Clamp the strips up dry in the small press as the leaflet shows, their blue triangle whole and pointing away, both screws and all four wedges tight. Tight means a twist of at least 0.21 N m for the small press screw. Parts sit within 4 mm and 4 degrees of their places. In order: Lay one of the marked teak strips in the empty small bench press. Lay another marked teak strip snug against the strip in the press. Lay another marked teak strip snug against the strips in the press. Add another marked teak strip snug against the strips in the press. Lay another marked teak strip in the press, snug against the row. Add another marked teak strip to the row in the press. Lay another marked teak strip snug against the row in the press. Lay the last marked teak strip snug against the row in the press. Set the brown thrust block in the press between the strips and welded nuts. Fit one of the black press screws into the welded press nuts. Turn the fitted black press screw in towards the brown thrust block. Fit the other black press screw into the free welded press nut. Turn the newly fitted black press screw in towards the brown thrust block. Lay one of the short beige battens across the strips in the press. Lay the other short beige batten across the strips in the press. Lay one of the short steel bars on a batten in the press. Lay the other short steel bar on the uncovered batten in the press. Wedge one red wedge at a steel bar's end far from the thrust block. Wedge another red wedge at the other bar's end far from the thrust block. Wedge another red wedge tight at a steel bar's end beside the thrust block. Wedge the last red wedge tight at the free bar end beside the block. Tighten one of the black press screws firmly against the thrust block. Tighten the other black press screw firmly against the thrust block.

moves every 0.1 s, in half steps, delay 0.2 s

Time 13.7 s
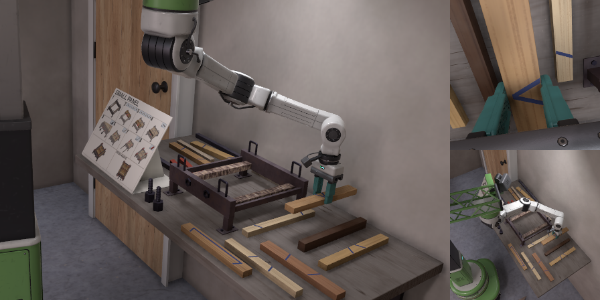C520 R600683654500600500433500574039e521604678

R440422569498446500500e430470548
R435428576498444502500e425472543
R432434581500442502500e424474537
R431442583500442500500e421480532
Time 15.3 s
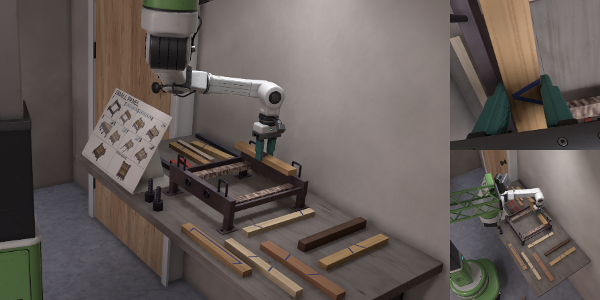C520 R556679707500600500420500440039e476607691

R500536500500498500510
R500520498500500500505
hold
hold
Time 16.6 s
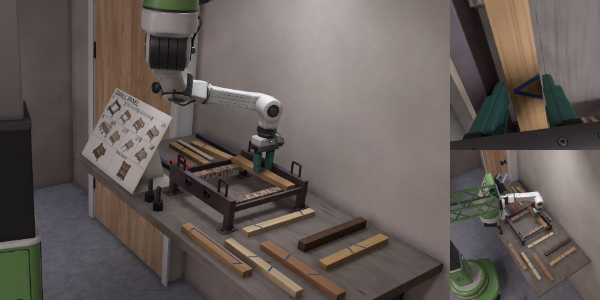C520 R555686707500600500421500438044e477610689

R552466421500502500500
R563488408500514500500e556500497
R567504403500526500500e568502493
R567514403500538500500e573504486
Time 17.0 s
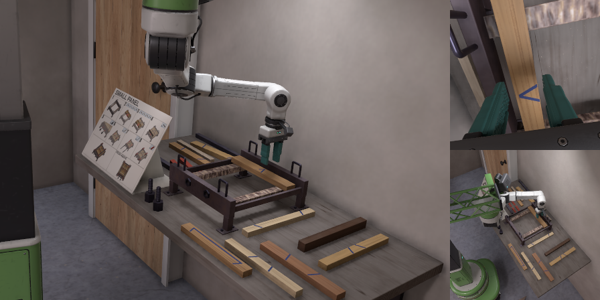C520 R564675694500600500420500439044e483607690

R566522401500546500500e575508479
R567528403500550500500e580510474
R565532406500552500500e582510470
R565534408500554500500e582508463
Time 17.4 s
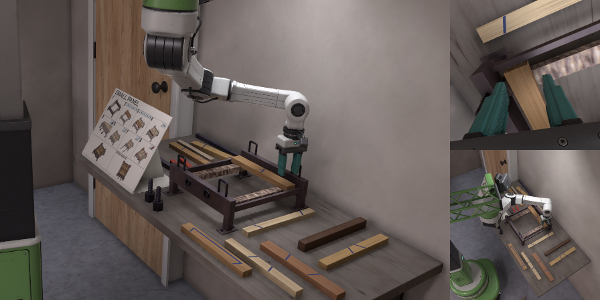C520 R578678674500600500407500464044e499609686

R565534408500554500500e583508457
R567536407500554500500e584508451
R565536408500556500500e583504447
R565536408498556498500e584504439
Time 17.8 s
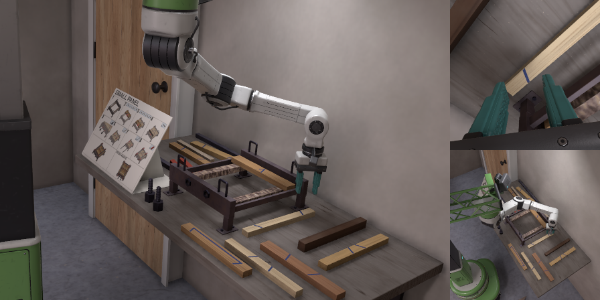C520 R592686655499600501400499502044e517610677

R567534407498556498500
R567534407500556498500
R567532407500556500500
R566528412500552500500
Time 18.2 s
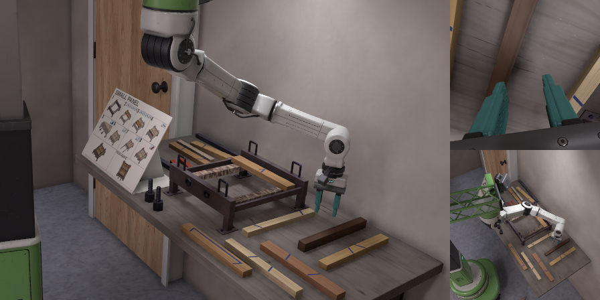C520 R606693635500600500409500542044e534611662

R561522419500548498500
R548514435500536498500
R534504455500524498500
R520500478500512498500
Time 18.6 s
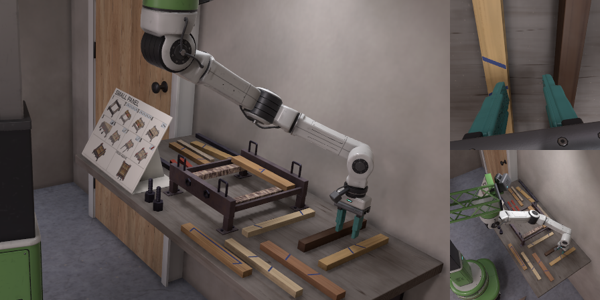C520 R618699619499600500428500569044e546611647

hold
hold
hold
R500514500
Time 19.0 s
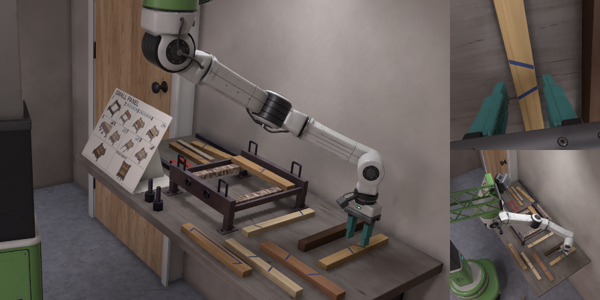C520 R623700613500600500436500577044e550611639

R500528500
R500536498
R500532500
R498530500
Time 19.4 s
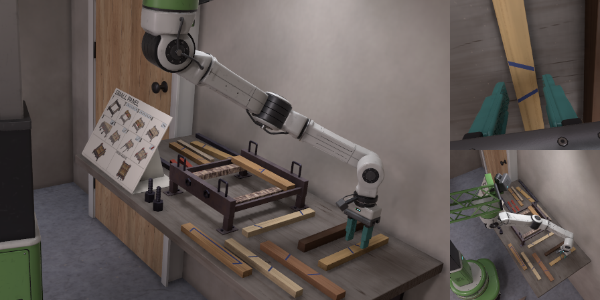C520 R623702613500600500436500577044e550612637

R500526500
R500516500
hold
hold
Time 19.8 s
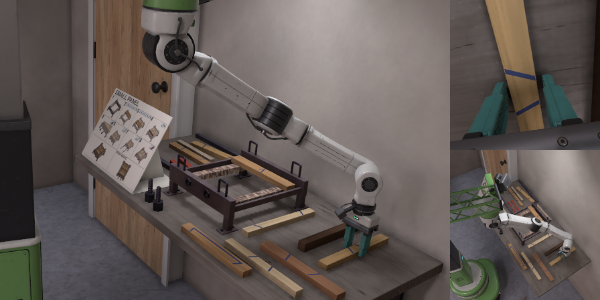C520 R622709613500600500436500577044e551614632

R500500500500500500460
R500500500500500500460
R498500500500500500460
R498498500
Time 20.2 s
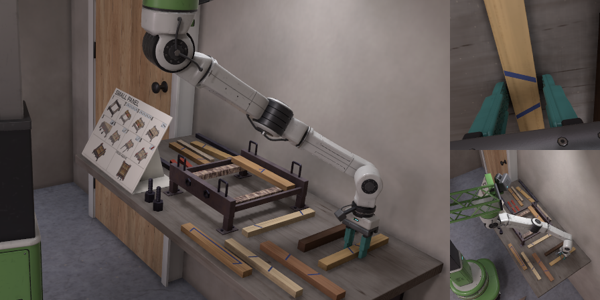C520 R623710613500600500436500577044e551614632

R500498500500500500466
hold
R500496498
R500476498e502486520
R500454500
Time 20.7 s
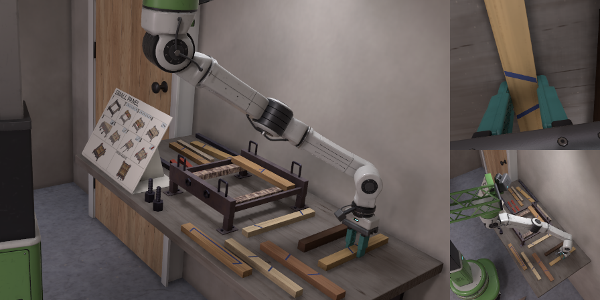C520 R623710613500600500436500577032e551614632

R500430502
R498418500
R500424502
R498444500
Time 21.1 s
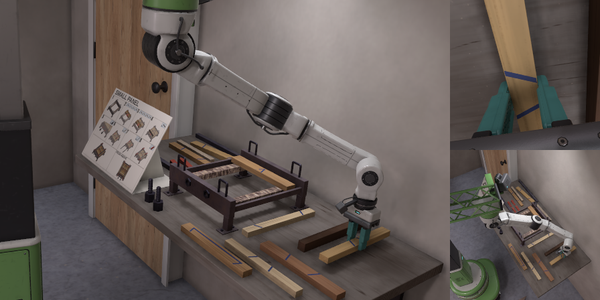C520 R623702613500600500436500577032e550611638

R500470500
hold
hold
hold
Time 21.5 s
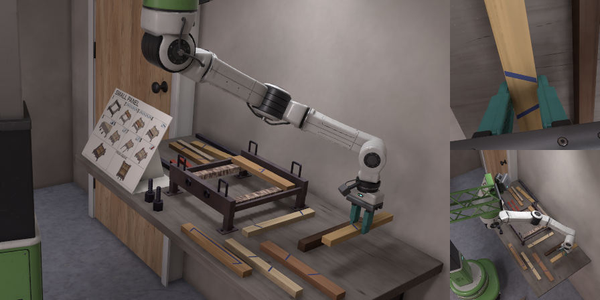C520 R623690613500600500436500577032e550606645

hold
R483498518502508500500
R463494538502518500500e472498554
R441490565500532500500e451498583
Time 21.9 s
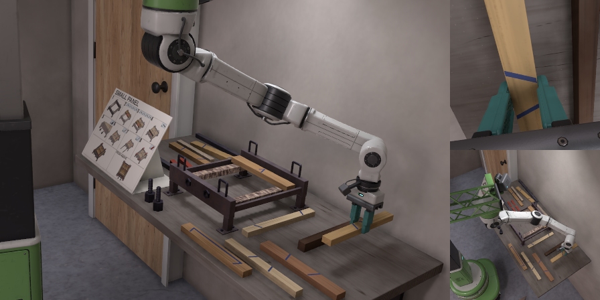C520 R622690614500600500438500578032e549607646

R430486579498544500500e435498594
R420486589498550502500e423496595
R416484592500554502500e418488592
R415484594500558502500e415484584
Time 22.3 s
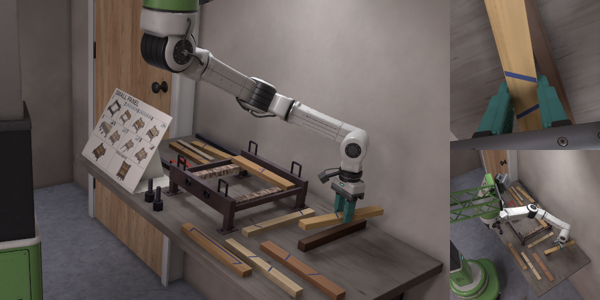C520 R608687630500600500462500593032e536606665

R415482594500560500500e412480579
R417482594500562500500e410476571
R417482594500562502500e410472563
R417482594500560502500e407468557
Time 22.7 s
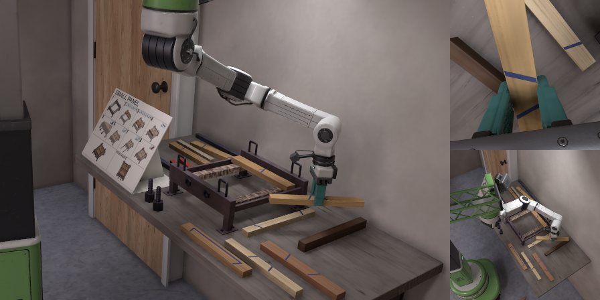C520 R592685647501600500498500600032e522603678

R417482594500560500500e406466551
R416484592500560500500e407468543
R419486594500558502500e409468534
R416488592500556502500e414468527
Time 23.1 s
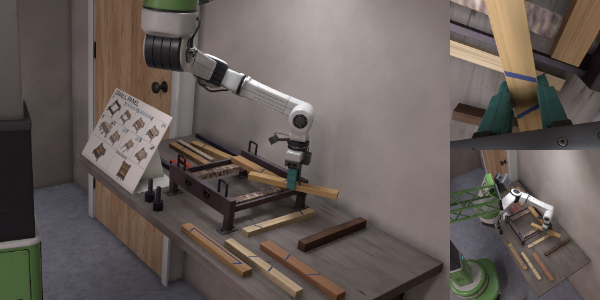C520 R575681666501600500541500591032e503597690

R416490592500552500500e411470522
R418496592500540500500e411480513
R423502586500526500500e422484507
R436512570
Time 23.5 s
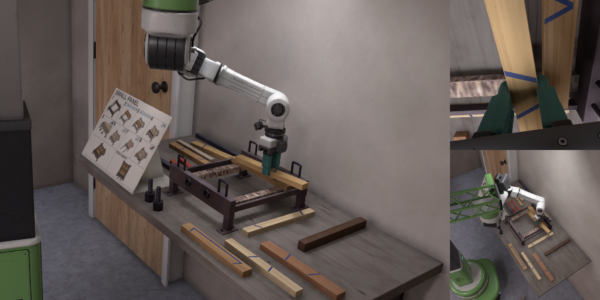C520 R558679685500600500573500569032e484591696

R453524552500504500500
R475534527
R490538510
R500538502
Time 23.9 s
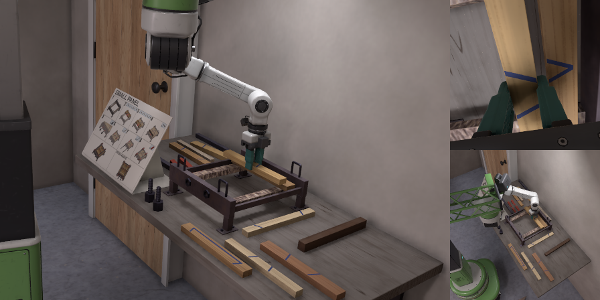C520 R546683699500600499578500562032e471590697

R502536500502500500510
R500522498500500500505
R500506498500500500500
hold
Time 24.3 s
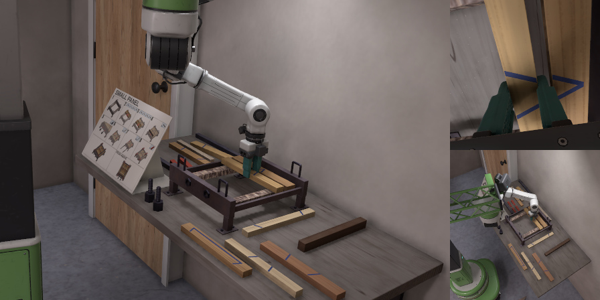C520 R545691699500600500578500562032e471595695

R500498500502500498500
R500494500511500486500
R498488500521500473500
R498484498526500468500e438490496
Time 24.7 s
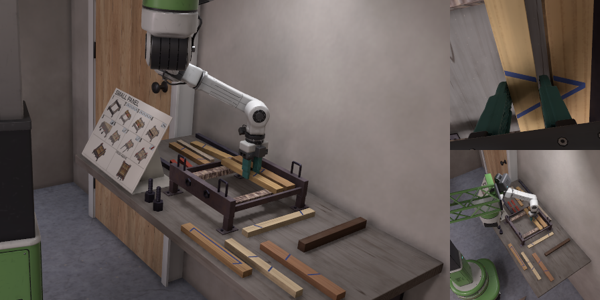C520 R545691699504600503578495562037e469595695

R500484500525500471500e446492494
R509488504515500481500
R514494511
R519498515
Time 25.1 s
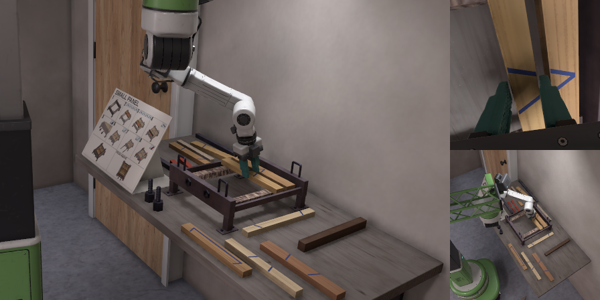C520 R545688700523596518575471559037e458594694

R520500517
R520500517
R521500514
R519500515
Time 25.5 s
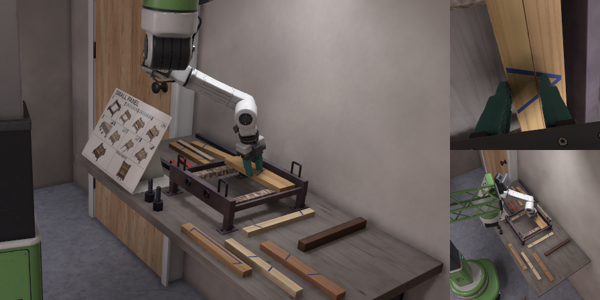C520 R549688703523596518575470559037e462594694

R519500515
hold
R505498503
hold
